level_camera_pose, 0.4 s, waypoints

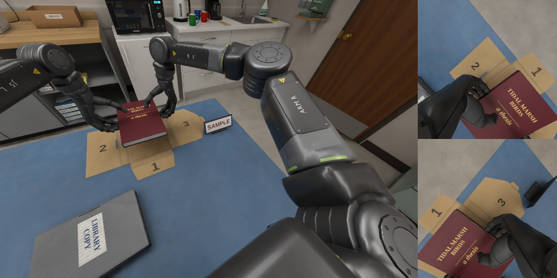R -197 362 459, -65 66 -37, 58 75 32, 53, tips 15 13 124, 21 80 125, 4 81 125, -12 81 122, -28 83 109. L -312 361 400, 67 67 32, 60 -74 30, 52, tips 15 -14 125, 21 -80 125, 4 -81 125, -12 -81 122, -28 -83 109. Base. Camera 489, 5 76 65, 100 -6 0
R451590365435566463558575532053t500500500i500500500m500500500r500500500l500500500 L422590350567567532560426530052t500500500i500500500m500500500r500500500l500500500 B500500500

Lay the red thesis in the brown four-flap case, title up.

R447590362433564462556577531037i500497500m501480495 L424590350569564533558423528037i501501500m501522495 B500499500
